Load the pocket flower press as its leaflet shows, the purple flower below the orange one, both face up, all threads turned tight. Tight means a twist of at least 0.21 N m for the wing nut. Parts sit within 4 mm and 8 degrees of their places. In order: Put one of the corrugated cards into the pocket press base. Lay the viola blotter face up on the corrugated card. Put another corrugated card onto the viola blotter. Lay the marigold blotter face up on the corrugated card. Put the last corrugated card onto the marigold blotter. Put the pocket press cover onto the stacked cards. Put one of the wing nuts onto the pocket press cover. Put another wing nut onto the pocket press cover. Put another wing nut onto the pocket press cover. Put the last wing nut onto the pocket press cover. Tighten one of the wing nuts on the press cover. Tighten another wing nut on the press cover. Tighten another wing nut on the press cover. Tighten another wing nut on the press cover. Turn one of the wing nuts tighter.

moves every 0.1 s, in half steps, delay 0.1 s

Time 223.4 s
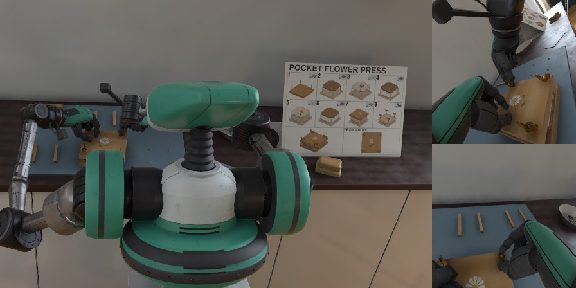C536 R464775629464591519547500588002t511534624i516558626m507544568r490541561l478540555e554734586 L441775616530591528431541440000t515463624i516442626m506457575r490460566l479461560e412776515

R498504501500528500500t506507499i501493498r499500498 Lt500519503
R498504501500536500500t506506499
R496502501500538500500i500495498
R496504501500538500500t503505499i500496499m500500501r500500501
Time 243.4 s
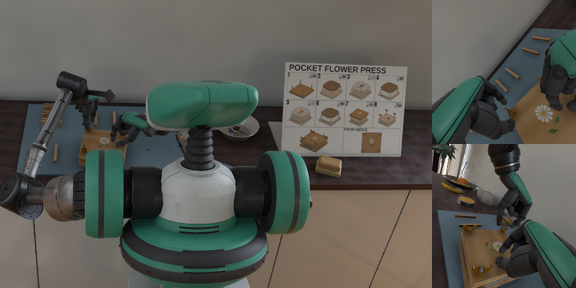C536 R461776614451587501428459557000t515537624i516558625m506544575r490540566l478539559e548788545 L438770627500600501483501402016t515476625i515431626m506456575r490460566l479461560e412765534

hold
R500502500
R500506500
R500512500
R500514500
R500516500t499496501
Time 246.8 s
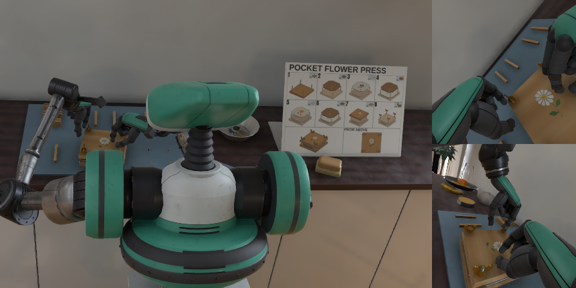C536 R461776613451587502429458556000t515537623i516558625m506544575r490540566l478539559e548788545 L433774624500600499483499402016t515476625i515432625m506456575r490460566l479461560e410766530

Rt495476503 L516502509
L518502503
L521502499i500498500
R499522502 L521502493
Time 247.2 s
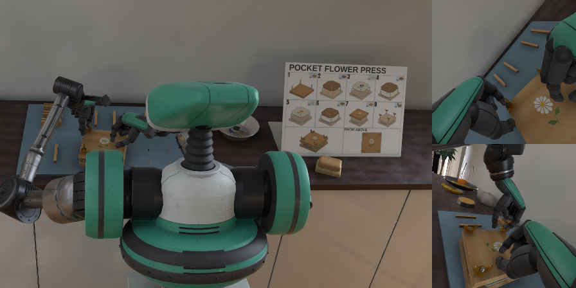C536 R461776613451587502429458556000t515536623i516558625m506544575r490540566l478539559e548788545 L435774625499600499483499401016t515476625i515432625m507457575r490460566l479461560e411766531

Rt495477503 L518502488
L514502485
Rt495479503 L509502484i501503500
R499522502 L505502483i501505500
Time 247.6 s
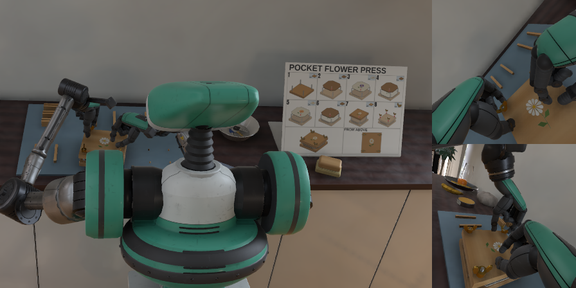C536 R461776613451587502429458556000t516536624i516558625m506544575r490540566l478539559e548788545 L440774622499600500483499401019t515476625i515427626m507456575r490460566l479461560e411767530

Rt495480503 L498502483
Rt495480503 L494502486i500507499
L489502489i500508499
L486502492i500507498
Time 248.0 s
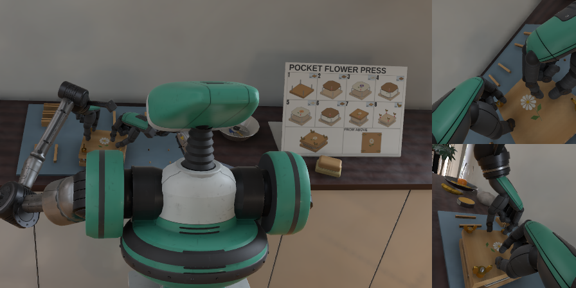C536 R461776613451587502429458556000t516536624i516558625m506544575r490540566l478539559e548788545 L439774619499600499483499402018t515476625i515429626m507457575r490460566l479461560e410768527

Rt494481503 L482502497i500506499
R499522502 L479502502i500504499
L477502508
L480502513i500501500
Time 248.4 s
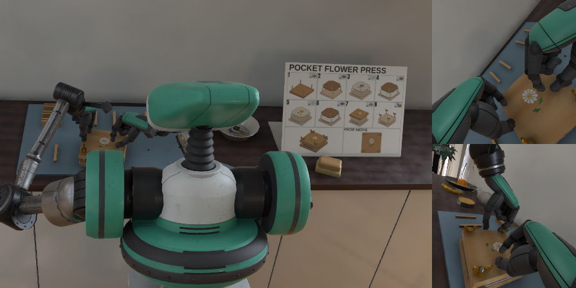C536 R461775613451587502429458556000t515536625i516558625m506544575r490540566l478539559e548788545 L436774618499600499482499402015t515476625i516435625m507457575r490460566l479461560e408767526

L483502518i499499500
L485502519i499497500
Rt495481502 L488504522i499495501
L492504523i498493501
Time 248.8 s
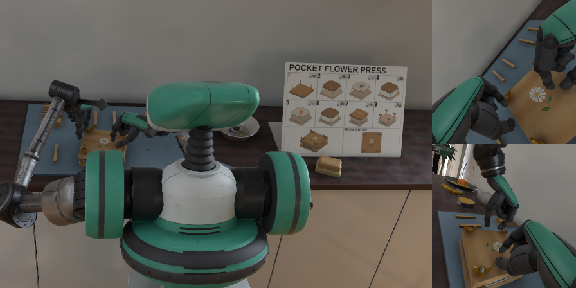C536 R461775613451587502429458556000t515536625i516558625m506544575r490540566l478539559e548788545 L433774621500600499482499402013t515476625i516438624m507457575r490460566l479461560e409766528

L499504520i498492501
Rt495481501 L505504518i498492501
L510504515i499492501
L513504512i499493501
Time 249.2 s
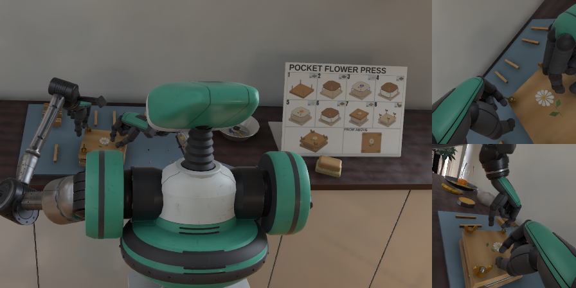C536 R461775613451587502429458556000t515536625i516558625m506544575r490540566l478539559e548788545 L433774624499600499483499402015t515475625i515434625m507456575r490460566l479461560e410766530

Rt496482502 L516502509
L518502503i500497501
L519502497i500499501
Rt495483503 L519502493
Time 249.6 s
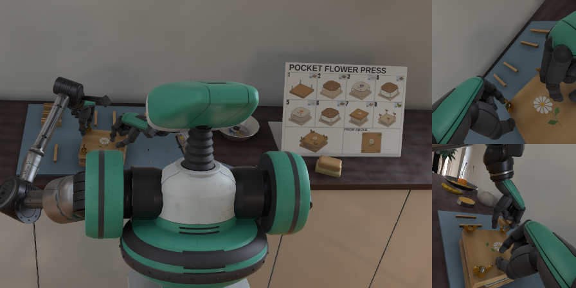C536 R461776613451587502429459556000t515536623i516558625m506544575r490540566l478539559e548788545 L436775625499600499483499401018t515475625i514427626m507456575r490460566l479461560e411766531

L517502490i501502500
L514502487i501504500
Rt495484503 L508502486i502505499
L502502484i501506499
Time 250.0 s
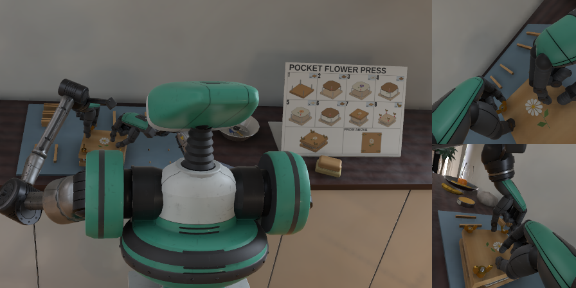C536 R461776613451587501429459556000t515536624i516558625m506544575r490540566l478539559e548788545 L440775622499600500483499401019t515476625i514426627m507457575r490460566l479461560e411767530

L498502483i501507499
L494502484i501507499
Rt495484503 L489502487i501508498
L483502493
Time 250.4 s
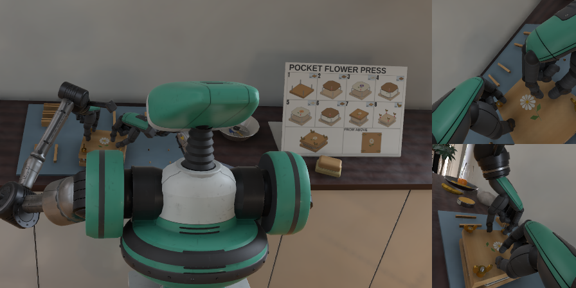C536 R461776613451587501429459556000t516536624i516558625m506544575r490540566l478539559e548788545 L440775619499600499483499402018t515476625i515428626m507457575r490460566l479461560e410768527

L480502499i500505499
L478502504
L479502509i499501500
L480502513i499500500
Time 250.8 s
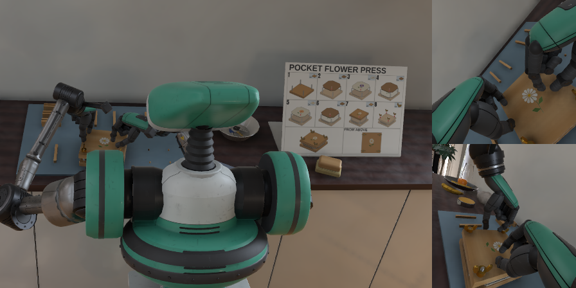C536 R461776613451587502429458556000t515537624i516558625m506544575r490540566l478539559e548788545 L436775618499600499482499402015t515476625i516435625m507457575r490460566l479461560e409767525

Rt494483502 L481502516i499499500
L485502519i499497501
L488504522i498496501
L494504523i498494501
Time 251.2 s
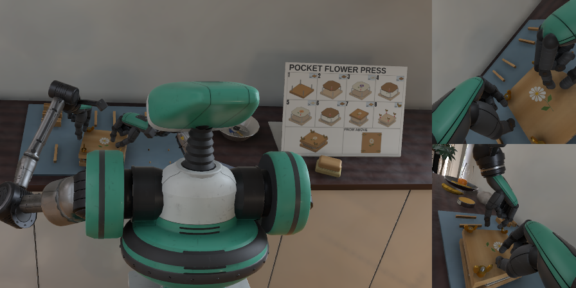C536 R461776613451587502429458556000t515537624i516558625m506544575r490540566l478539559e548788545 L433774620500600499482499402014t515476625i516437624m507457575r490460566l479461560e409766527

L499504520i498493501
L500504515i499492501
Li499492501
Rt496483502
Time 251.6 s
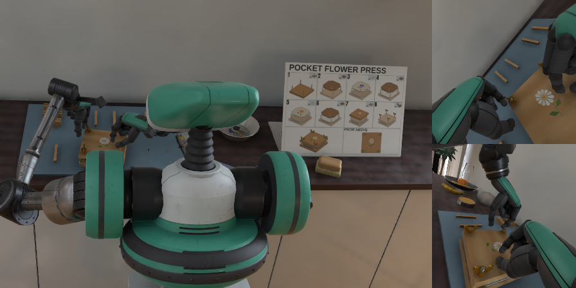C536 R461776613451587502428459556000t515536624i516558625m506544575r490540566l478539559e548788545 L432775624499600499483499402016t515475625i515433625m507456575r490460566l479461560e410766529

Li499495501
Rt496484503
L505502505i500498500
L510502509i501500500
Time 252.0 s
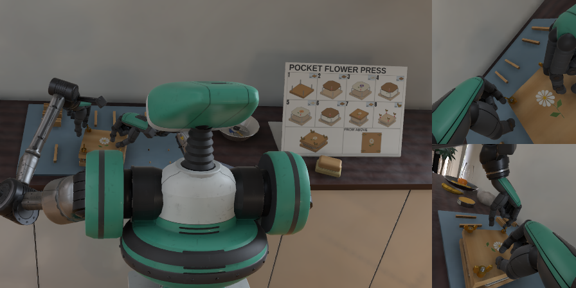C536 R461776613451587502429459556000t515536624i516558625m506544575r490540566l478539559e548788545 L432775624499600499483499401018t515476625i514428626m507456575r490460566l479461560e410766530

L512502509i501501500
L515502506
L518502503i500501500
L519502499i500501500
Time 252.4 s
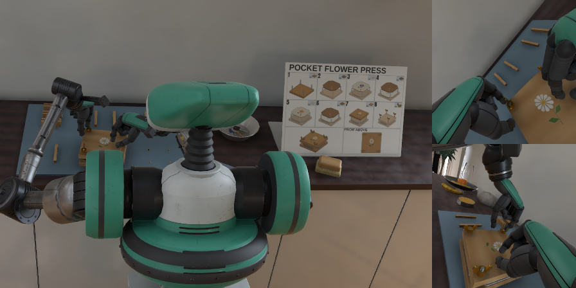C536 R461776613451587502429459556000t515537624i516558625m506544575r490540566l478539559e548788545 L435775625499600499483499401018t515476625i515429626m507457575r490460566l479461560e411766531

L518502497i501502500
L517502492
L514502487i501503499
L511502484i501504499
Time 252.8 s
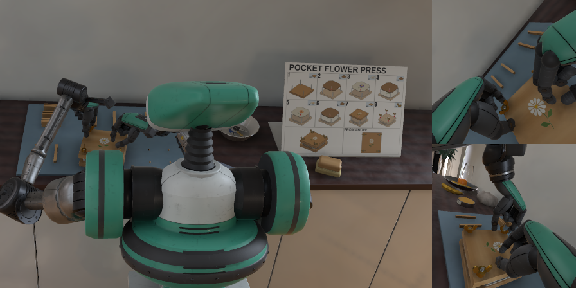C536 R461776613451587502429459556000t515537624i516558625m506544575r490540566l478539559e548788545 L439775624499600499483499401018t515476625i515428626m507457575r490460566l479461560e411767530

L505502483i501505499
L500502484i501506499
L495502486i501507499
L491502487i500507499
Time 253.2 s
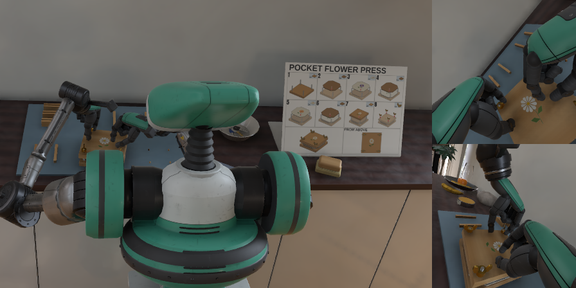C536 R461776613451587502429459556000t516537624i516558625m506544575r490540566l478539559e548788545 L440775620499600500483499402018t515476625i515429626m507457575r490460566l479461560e410768528

L486502490
Rt494483502 L481502495
L479502501
L479502507
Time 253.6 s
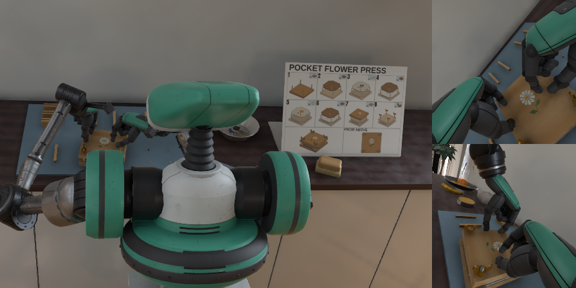C536 R461776613451587502429458556000t515537624i516558625m506544575r490540566l478539559e548788545 L438775618499600499482499402015t515476625i516434625m507457575r490460566l479461560e409768526

Rt495483503 L480502511i499500500
L482502514i499499500
R499522502 L483502516i499498500
L485504519i499496501
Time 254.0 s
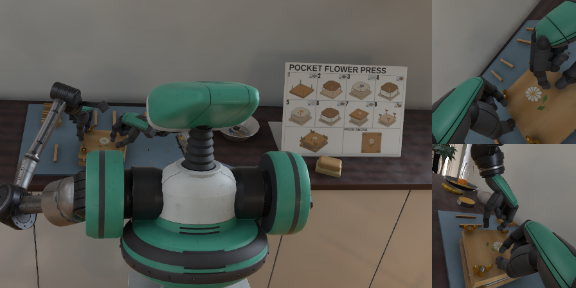C536 R461776613451587502429458556000t515537624i516558625m506544575r490540566l478539559e548788545 L434775619500600499482499402014t515476625i516436624m507457575r490460566l479461560e409767526

L490504522
Rt495482503 L494504521i498494501
L501504521i498493501
L505504518i498492501
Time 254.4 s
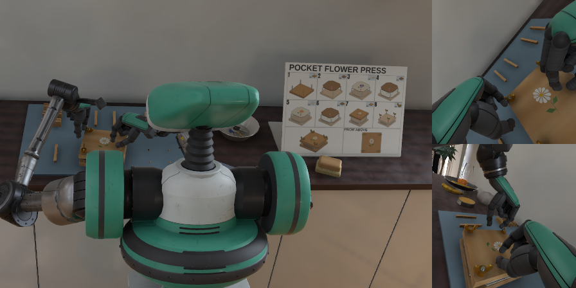C536 R461776613451587502429458556000t515537624i516558625m506544575r490540566l478539559e548788545 L432775623499600499483499401014t515475625i515435625m507457575r490460566l479461560e409766529

L511504513
Rt496481502 L514504510i499494500
L515502506
L518502503i500498500
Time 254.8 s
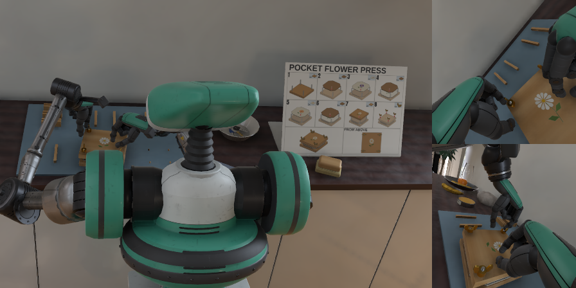C536 R461776613451587502429458556000t515537624i516558625m506544575r490540566l478539559e548788545 L434775625500600499483499401018t515475625i514428625m507456575r490460566l479461560e411766531

Rt496481503 L519502499
L518502495i501501500
L517502492i501502500
L514502487i501503500
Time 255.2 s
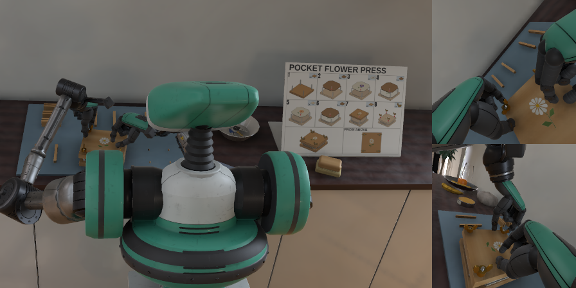C536 R461776613451587502429458556000t515537623i516558625m506544575r490540566l478539559e548788545 L437775624499600499483499401019t515476625i514427626m507456575r490460566l479461560e411767531

L509502484i501504500
L505502483i501506500
L500502485
L495502486i501508499
